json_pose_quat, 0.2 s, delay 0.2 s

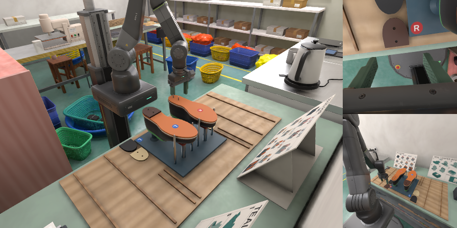R 341 124 116, -1 -1 -100, -6 -100 1, 76. Base. Camera 997 -575 650, -59 58 -56, 71 70 -3
{"arm": {"position": [0.341, 0.124, 0.116], "rotation": [0.004, 1.000, -0.028, -0.004], "gripper": 0.076}, "base": [0.000, 0.000, 0.000]}

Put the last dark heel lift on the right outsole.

{"arm": {"position": [0.338, 0.133, 0.066], "rotation": [-0.001, 1.000, -0.002, -0.002]}}
